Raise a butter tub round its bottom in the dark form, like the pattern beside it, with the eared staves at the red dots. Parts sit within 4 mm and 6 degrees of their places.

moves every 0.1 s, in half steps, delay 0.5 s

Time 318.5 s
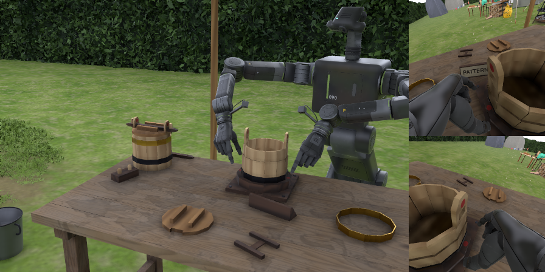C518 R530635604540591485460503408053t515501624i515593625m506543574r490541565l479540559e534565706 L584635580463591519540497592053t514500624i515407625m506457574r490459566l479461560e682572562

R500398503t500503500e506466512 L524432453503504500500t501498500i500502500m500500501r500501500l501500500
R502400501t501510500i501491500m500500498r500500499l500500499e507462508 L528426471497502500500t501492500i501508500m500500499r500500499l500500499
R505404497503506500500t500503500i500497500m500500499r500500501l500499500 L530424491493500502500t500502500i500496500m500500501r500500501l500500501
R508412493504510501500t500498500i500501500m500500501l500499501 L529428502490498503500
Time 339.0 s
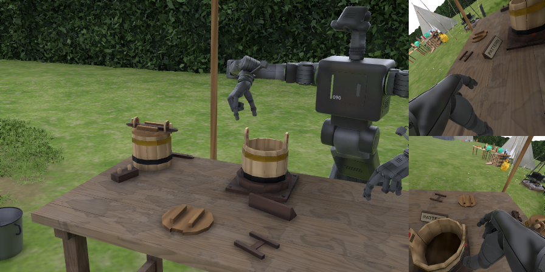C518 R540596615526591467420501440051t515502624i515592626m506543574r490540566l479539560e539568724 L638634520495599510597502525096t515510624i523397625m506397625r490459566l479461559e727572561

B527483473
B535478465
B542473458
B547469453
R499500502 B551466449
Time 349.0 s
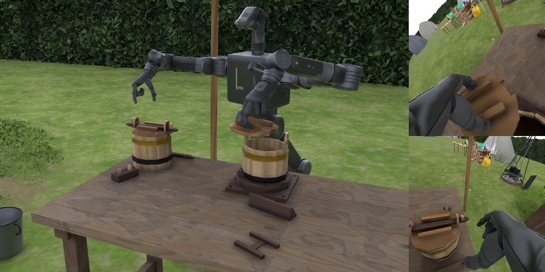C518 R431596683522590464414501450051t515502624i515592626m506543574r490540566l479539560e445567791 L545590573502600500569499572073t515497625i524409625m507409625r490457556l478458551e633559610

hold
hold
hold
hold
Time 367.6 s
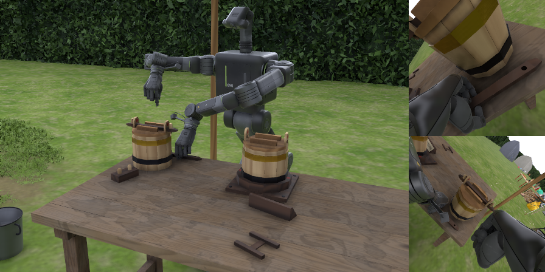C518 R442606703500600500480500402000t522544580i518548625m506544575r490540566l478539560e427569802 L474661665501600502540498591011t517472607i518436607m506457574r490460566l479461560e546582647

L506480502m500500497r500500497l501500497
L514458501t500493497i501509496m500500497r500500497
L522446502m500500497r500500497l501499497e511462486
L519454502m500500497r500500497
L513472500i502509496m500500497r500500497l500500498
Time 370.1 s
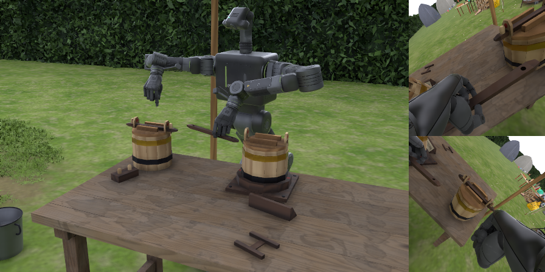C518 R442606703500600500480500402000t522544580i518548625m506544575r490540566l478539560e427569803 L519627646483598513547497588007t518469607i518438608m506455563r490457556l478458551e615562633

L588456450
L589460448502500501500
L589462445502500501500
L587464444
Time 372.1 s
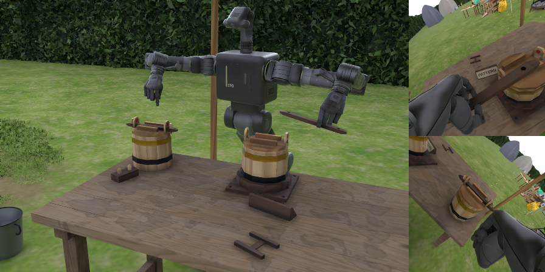C518 R443605703500600500480500402000t522544580i518548625m506544575r490540566l478539560e427568803 L609603584480597512546499589007t518469607i518438608m506455563r490457556l478458551e662574667

L495512491
hold
hold
hold
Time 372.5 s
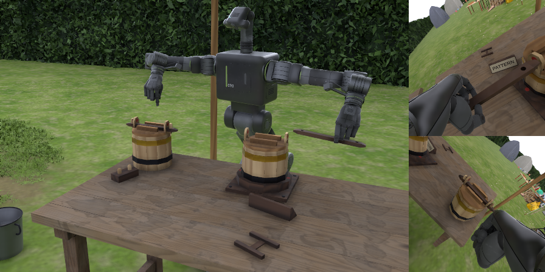C518 R443605703500600500480500402000t522544580i518548625m506544575r490540566l478539560e427568803 L617612571489599505542501591007t518469607i518438608m506455563r490457556l478458551e659572663

hold
hold
L496498502
hold
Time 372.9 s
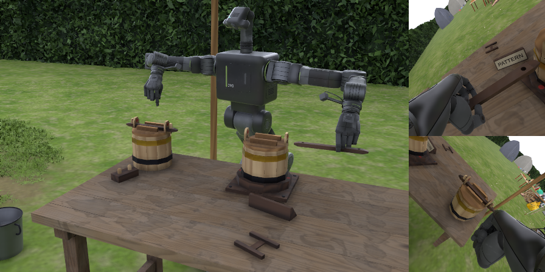C518 R443605703500600500480500402000t522544580i518548625m506544575r490540566l478539560e427568803 L617617567495600500539502592007t518469607i518438608m506455563r490457556l478458551e658571661

L496498502
hold
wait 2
L484498508499502502500
L472500513498504503500
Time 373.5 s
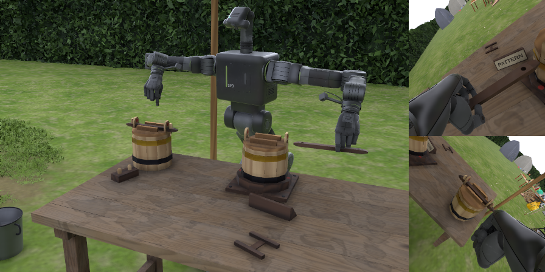C518 R443605703500600500480500402000t522544580i518548625m506544575r490540566l478539560e427568803 L617617567495600499539503592007t518469607i518438608m506455563r490457556l478458551e658571661

L469500514
L473498512t499494497i502510494
L474496510
L475496513
L472498513
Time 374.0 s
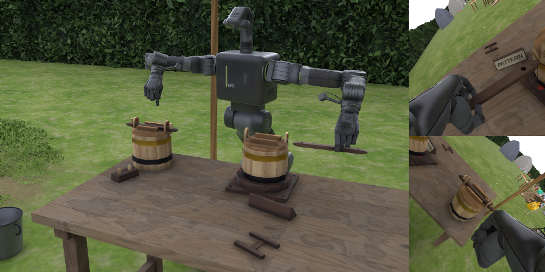C518 R443605703500600500480500402000t522544580i518548625m506544575r490540566l478539560e427568803 L616617567494600499540503592007t518469607i518438608m506455563r490457556l478458551e658571661

L468498515
L454496520
L442496526
L431498532
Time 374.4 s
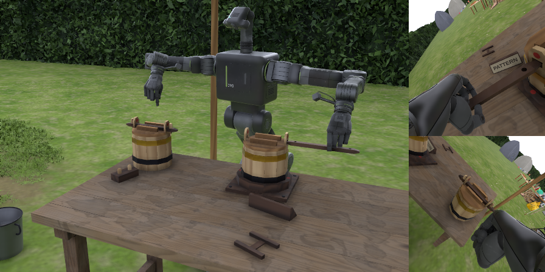C518 R443605703500600500480500402000t522544580i518548625m506544575r490540566l478539560e427568803 L609617570493600498541504591007t517469607i518438608m506455563r490457556l478458551e659571662

L426500536
L428498533
L431496530
L445498525
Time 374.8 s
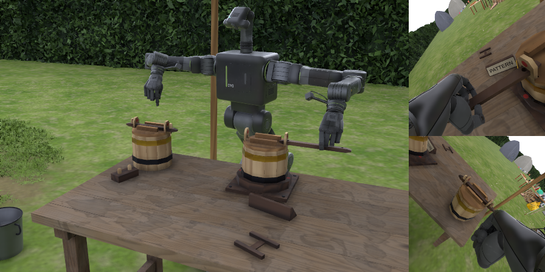C518 R443605703500600500480500402000t522544580i518548625m506544575r490540566l478539560e427568803 L602617573493600498541504591007t517469607i518438608m506455563r490457556l478458551e658571661

L460498519
L475498513
L484498508
L491498505
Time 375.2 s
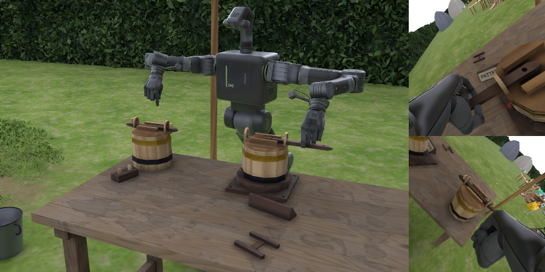C518 R442605703500600500480500402000t522544580i518548625m506544575r490540566l478539560e427568803 L587617580493600498541504591007t517469607i518438608m506455563r490457556l478458551e655570658

hold
hold
L500498500
hold
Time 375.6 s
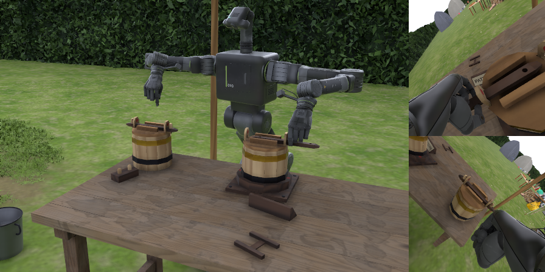C518 R442605703500600500480500402000t522544580i518548625m506544575r490540566l478539560e427568803 L579617583493600498541504591007t517469607i518438608m506455563r490457556l478458551e654569656

hold
Lt500496499i501508496
Lt500499500i500503499
Lt500501500i500499500
Lt500501500i500498500
Lt500502500i500498500
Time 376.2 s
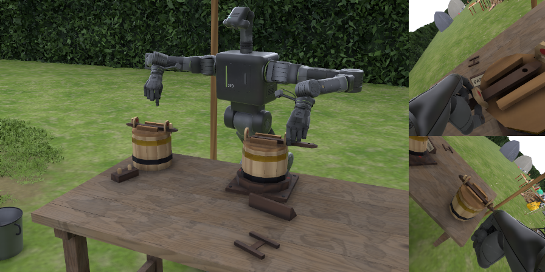C518 R442605703500600500480500402000t522544580i518548625m506544575r490540566l478539560e427568803 L579617583493600498541504591007t517469607i518438608m506455563r490457556l478458551e653569655

Lt500503500i500498499
Lt499506500i499494500m500501502r500501501l500501501
Lt500504500i499494500m500501505r500503503
Lm500502507r500502506l501502505
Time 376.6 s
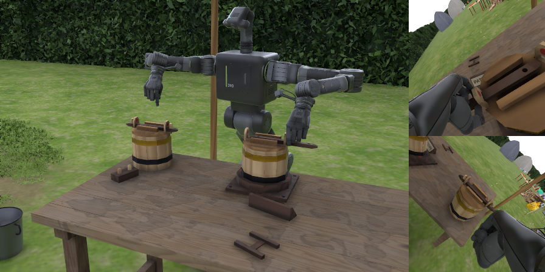C518 R442605703500600500480500402000t522544580i518548625m506544575r490540566l478539560e427568803 L579617583493600498541504591009t517470607i518437609m506455563r490457556l478458551e653569655

Lm500501507l501501504
Lt500500499m500500506l501502503
Lr500500502l501501503
L504498498501502498500r500500502
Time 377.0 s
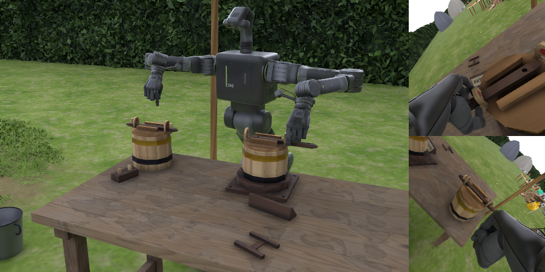C518 R442605703500600500480500402000t522544580i518548625m506544575r490540566l478539560e427568803 L579617583493600498541504591017t516475607i517432608m506456565r490459557l478459552e653569655

L530500485504502495500m500500501r500500502
L558500472505502491500t501497500i501503499r500500503l500499502
L570500466506502489500t501495500i501506499
L562498470505504491500
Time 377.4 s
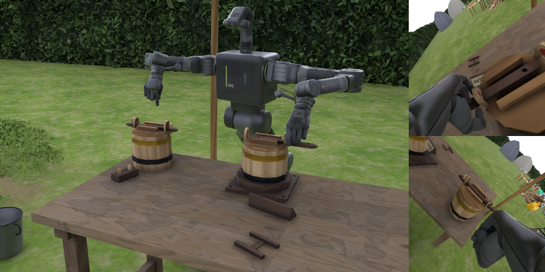C518 R442605703500600500480500402000t522544580i518548625m506544575r490540566l478539560e427568803 L579617583493600498541504591017t517476606i517430608m506457573r490460562l479461556e653569655

L538498481502502494500i500505500
Li500505500
L500498500t500499500
Li500501500
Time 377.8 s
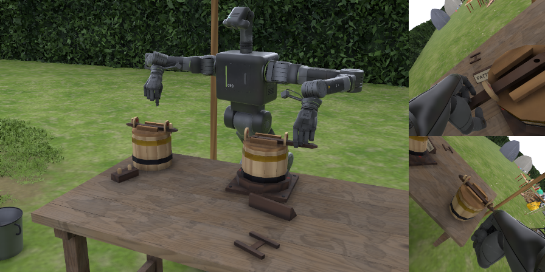C518 R442605703500600500480500402000t522544580i518548625m506544575r490540566l478539560e427568803 L587617579498600501542500591015t517474606i517432608m506457574r490460565l479461559e654569656

Lt500499499i500502499r500500499
Lt500496498i501505498m500500497r500500497l500500497
Lt500494497i501507496
Lm500500497r500500497l501500497
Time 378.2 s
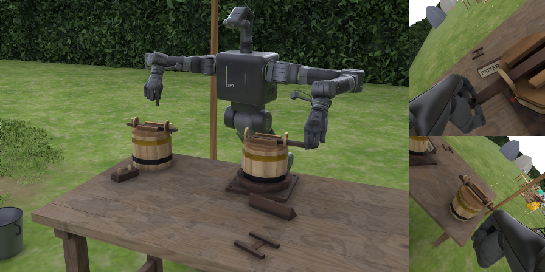C518 R443605703500600500480500402000t522544580i518548625m506544575r490540566l478539560e427568803 L594617576501600503543497590008t518471606i518438608m506457574r490460566l479461559e654569656

Lt501493497i502509496m500500497r500500497l501499498
Lm500500497l501499498
L500496503m500500497r500500497l500500498
L499496504i501509496m500500497l500500498
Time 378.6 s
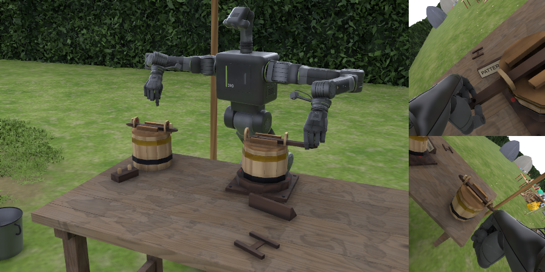C518 R443605703500600500480500402000t522544580i518548625m506544575r490540566l478539560e427568803 L594617576501600503543497590007t518470606i518438608m506457572r490460564l479461557e654569656

Lm500500497r500499497l500500498
L495498503
L488498506m500499497r500499498l500499498
L480498510
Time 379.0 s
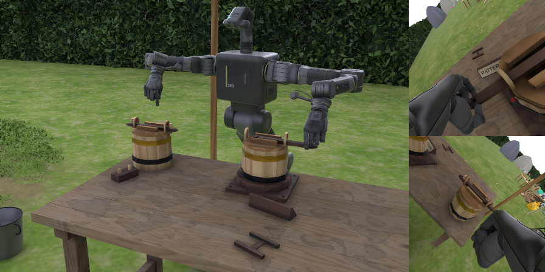C518 R442605703500600500480500402000t522544580i518548625m506544575r490540566l478539560e427568803 L594617576501600503543497590006t518469606i519438608m506457568r490460561l479460555e654569656

L479498511
L476498511m500499499r500499499l500499499
L475498513
L469498517
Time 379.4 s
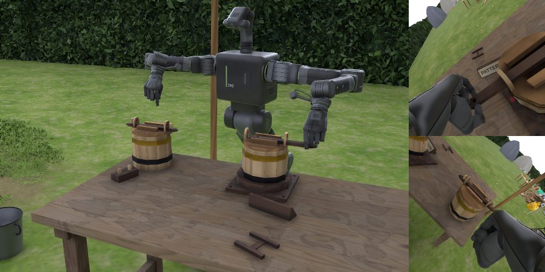C518 R443605703500600500480500402000t522544580i518548625m506544575r490540566l478539560e427568803 L593617577501600503543497590006t518469606i518438608m506457565r490459558l479460553e655569657

L465498518r499499499
L464498517
L468498515
L475498513
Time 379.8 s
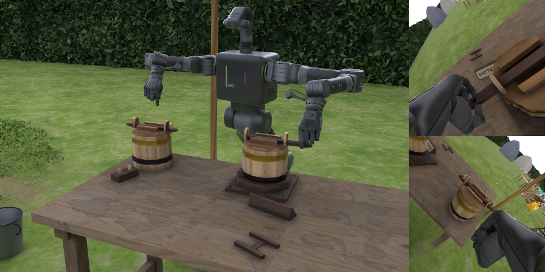C518 R443605703500600500480500402000t522544580i518548625m506544575r490540566l478539560e427568803 L588617579501600503543497590007t518469606i518438608m506455563r490458556l478458551e654569656

L483498509
hold
hold
L499498502
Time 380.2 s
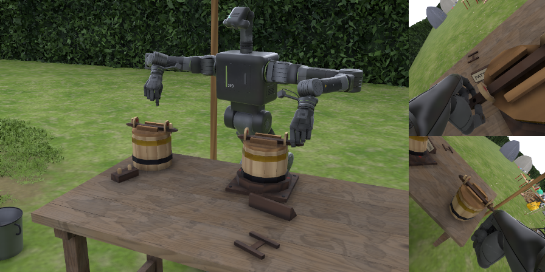C518 R442605703500600500480500402000t522544580i518548625m506544575r490540566l478539560e427568803 L582617582501600503543497590007t518469606i518438608m506455563r490458556l478458551e652569654

hold
hold
Lt500497499i501505498
Lt499500500i500501500
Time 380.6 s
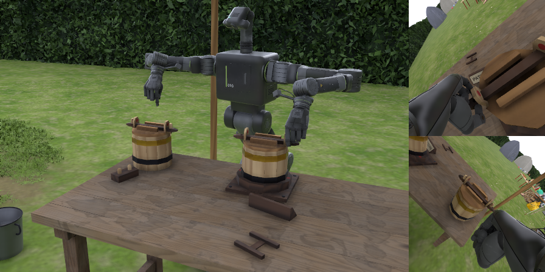C518 R442605703500600500480500402000t522544580i518548625m506544575r490540566l478539560e427568803 L579617583501600503543497590007t518469606i518438608m506455563r490458556l478458551e651569653

Lt500501500i500499500
Lt500502500i500498500
Lt500503500i500498500
Lt500503500i500497500
Lt499507500i499492499m500501504r500500503l500501503
Lm500502507r500501503
Lm500502507r500502507l501502506
Lm500500506r500500504l500501503
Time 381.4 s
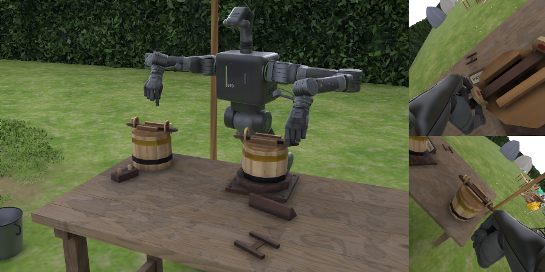C518 R442605703500600500480500402000t522544580i518548625m506544575r490540566l478539560e427568803 L579617583501600503543497590010t518471607i518436608m506455563r490458556l478458551e651569653

Lm500500505r500500504l500500503
Ll500500502
L499482502m500500502r500500502
L499454502r500500502
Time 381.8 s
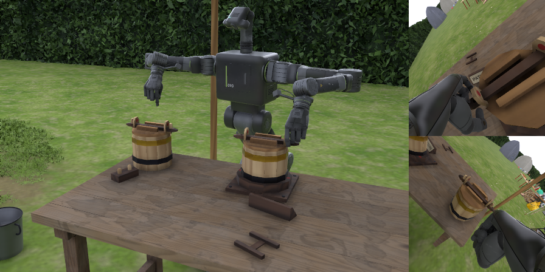C518 R442605703500600500480500402000t522544580i518548625m506544575r490540566l478539560e427568803 L579617583501600503543497590020t517478607i517429608m506456568r490458559l478459553e651569653

L494434501498504499500l501500501
L486426502497512498500r500501501
L469430504496520499500t500499500i500501500r500501501l501501501
L447436506493528499500t500496499i501503499m500500499r500501500
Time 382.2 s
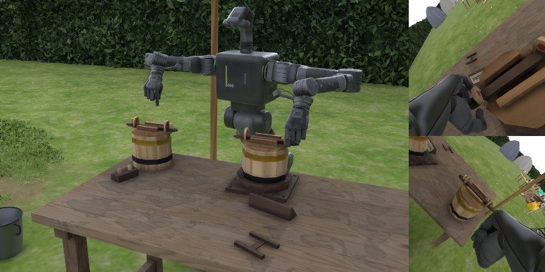C518 R442605703500600500480500402000t522544580i518548625m506544575r490540566l478539560e427568803 L579617583501600503543497590021t517478607i517428608m506457574r490459564l478460558e651569653

Re499500502 L433444511491534498500t500499500i500501500m500500501r500500501e469476475
L427448519491538498500t500496499i500503499m500500499r500500499l500500499
L431448527491536498500t500500501i500500501m500500501r500500501l500500501
L439452536491536498500t500499500i500502500m500500499r500500499l501500500
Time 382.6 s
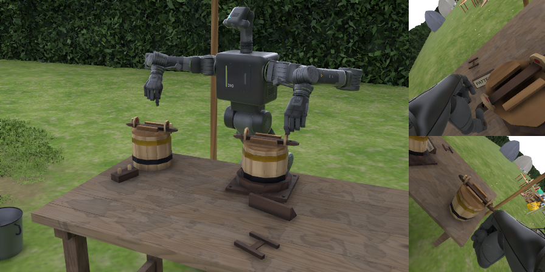C518 R442605703500600500480500402000t522544580i518548625m506544575r490540566l478539560e427568803 L577604584502600501548498588021t517478607i517428608m506457574r490459565l479460559e650567652

L449454539491536498500t500501500i500500501m500500501r500500501l500500501
L460460538491536498500
L473470527493528499500i500499500
L490486513497514500500
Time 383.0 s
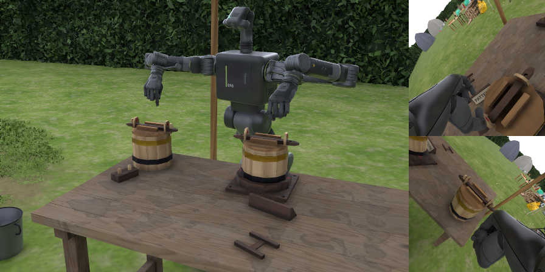C518 R442605703500600500480500402000t522544580i518548625m506544575r490540566l478539560e427568803 L564593586502600495568502573016t517475606i517431607m506457574r490460566l479461559e644563647

hold
hold
hold
hold
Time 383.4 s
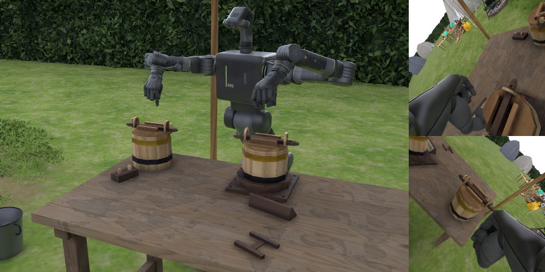C518 R442605703500600500480500402000t522544580i518548625m506544575r490540566l478539560e427568803 L553584593502599487585505552017t517475606i517431608m506457575r490460566l478461560e640560644

L499498502
B502501497
B510506487
B520512472
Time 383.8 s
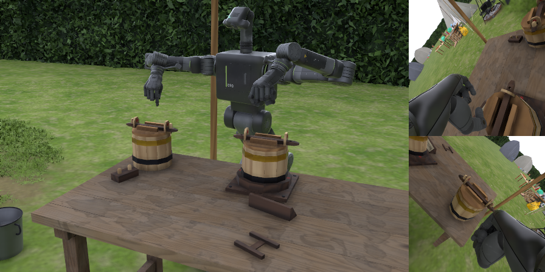C518 R442605703500600500480500402000t522544580i518548625m506544575r490540566l478539560e427568803 L553583593501599487586505551017t517476606i517430608m506457575r490460566l478461560e640560644

B531517458
B540521446
B546524438
B552526431
B554527428
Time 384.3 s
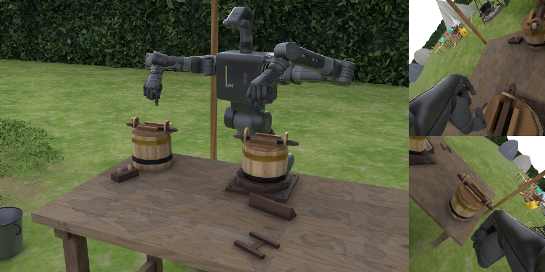C518 R441605705500600499478499403000t522544580i518548625m506544575r490540566l478539560e427568803 L549582592501599487587506549017t517476606i517430608m506457575r490460566l478461560e638560641

B553527428
B551526431
B546523438
B539520447
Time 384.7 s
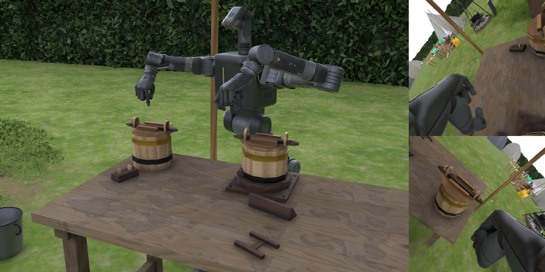C518 R429605703500600500459500409000t522544580i518548625m506544575r490540566l478539560e435568803 L512583571498599487595505531017t517476606i517430608m506457575r490460566l478461560e607560602

B530516458
B520511472
B509505486
hold
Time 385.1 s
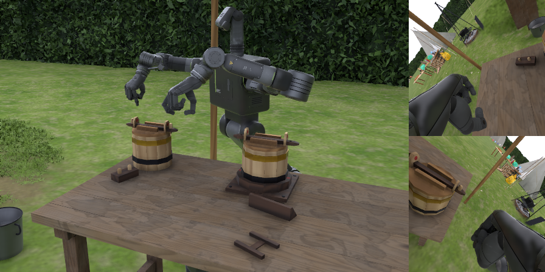C518 R417605705500600500443500418000t522544580i518548625m506544575r490540566l478539560e442568803 L474584560496599488599505512017t517476606i517430608m506457575r490460566l478461560e579560576

hold
hold
hold
hold
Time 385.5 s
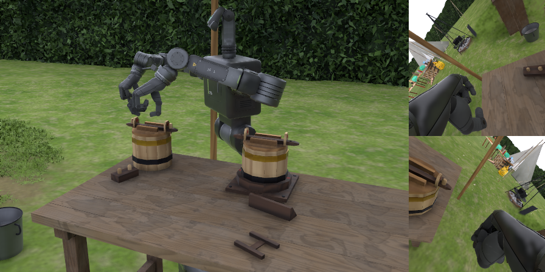C518 R410606707500600500434500425000t522544580i518548625m506544575r490540566l478539560e447568802 L450584557495599489600505501017t517476606i517430608m506457575r490460566l478461560e553560559

hold
hold
hold
L492512517496514502500
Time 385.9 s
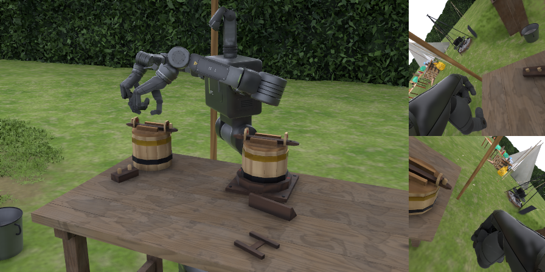C518 R411605709500600500434500425000t522544580i518548625m506544575r490540566l478539560e447568802 L451583558495599488600505501017t517476606i517430608m506457575r490460566l478461560e552560558

L481530528493530502500
L472544539492538501500
L465548544492538504500
L462552552492538504500
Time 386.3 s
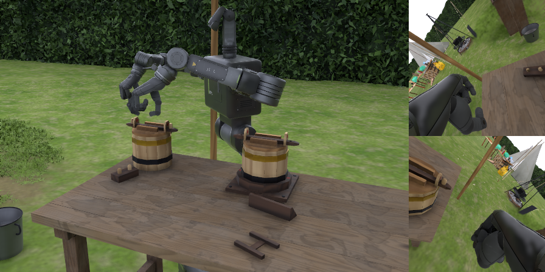C518 R410605708500600500434500425000t522544580i518548625m506544575r490540566l478539560e447568802 L451583558495599488600505501017t517476606i517430608m506457575r490460566l478461560e551560558

L460556555492538504500
L456562559492538504500
L456564559492536504500
L455566561490536503500e445510505
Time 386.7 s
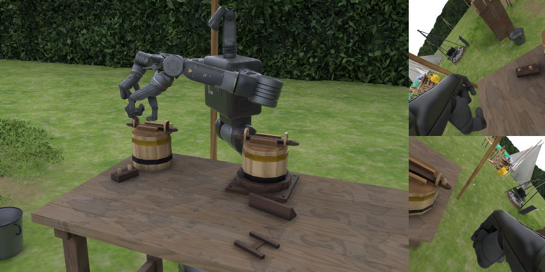C518 R410605708500600500434500425000t522544580i518548625m506544575r490540566l478539560e447568802 L446590563491598485598506480017t517476606i517430608m506457575r490460566l478461560e549561558

L455566561492536504500e444510507
L455568561492536504500
L457568561492536504500
L459562559492538504500
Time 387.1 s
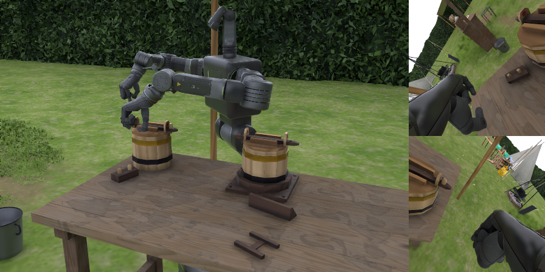C518 R410605708500600500434500425000t522544580i518548625m506544575r490540566l478539560e447568802 L436604576483597482587506451017t517476606i517430608m506457575r490460566l478461560e539565558

L461564556492538504500
L465564548492536504500
L470562545492536504500
L475558539492538504500
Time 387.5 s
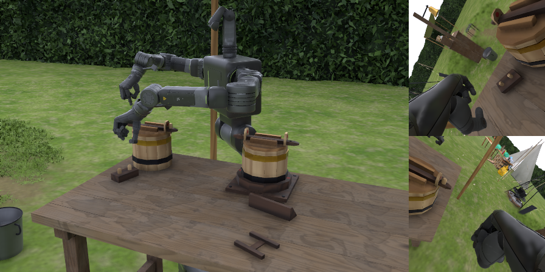C518 R410606708500600500434500425000t522544580i518548625m506544575r490540566l478539560e447568802 L427617587478596481574504432017t517476606i517430608m506457575r490460566l478461560e530567559

L479552530492536504500e460528522
L489532517495522503500
hold
hold
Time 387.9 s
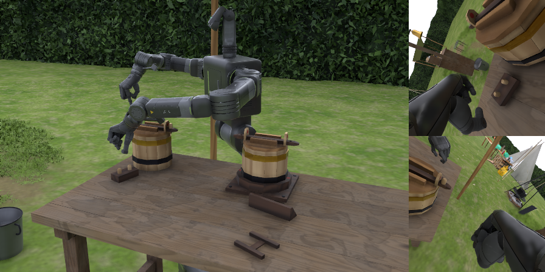C518 R410606708500600500434500425000t522544580i518548625m506544575r490540566l478539560e447568802 L418631598471594483553501415017t517476606i517430608m506457575r490460566l478461560e517573563

hold
hold
hold
hold
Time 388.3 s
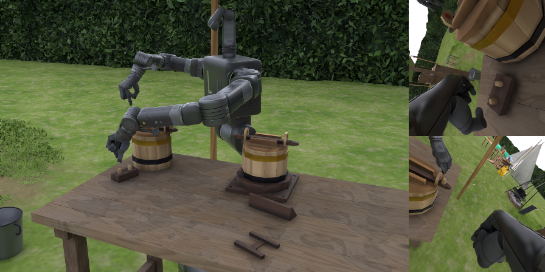C518 R410606708500600500434500425000t522544580i518548625m506544575r490540566l478539560e447568802 L414640604466593485535498406017t517476606i517430608m506457575r490460566l478461560e509579567

L504498498
hold
L504498498
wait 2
L500534500
